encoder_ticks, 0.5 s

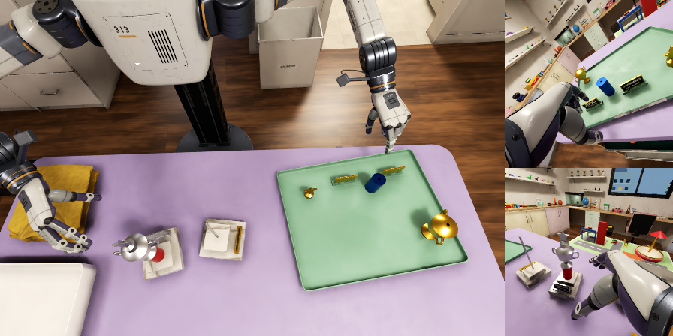R joints 78 61 -81 117 -114 33 -118, 553 -111 161, 5 61 -79, 96 19 21, 96, tips 15 -12 123, 21 106 124, 4 106 125, -13 107 122, -28 104 102. L joints 85 129 -101 119 70 -26 19, 320 609 84, 23 8 -97, -92 -31 -24, 48, tips 15 -4 124, 15 -90 126, 6 -43 74, -10 -40 66, -22 -39 59. Torso joints 595. Base. Camera 702 288 700, -44 -5 -89, 0 100 -6
2937,2741,1123,3376,754,2428,711,96,15,-12,123,21,106,124,4,106,125,-13,107,122,-28,104,102,3017,3513,900,3397,2845,1754,2270,48,15,-4,124,15,-90,126,6,-43,74,-10,-40,66,-22,-39,59,595,0,0,2048

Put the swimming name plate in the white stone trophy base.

2938,2741,1123,3377,755,2428,711,96,15,-12,123,21,106,124,4,106,125,-13,107,122,-28,104,102,3193,3351,810,3504,2472,1261,2903,48,15,-4,125,16,-90,126,6,-44,74,-10,-40,66,-21,-39,59,595,0,0,2048
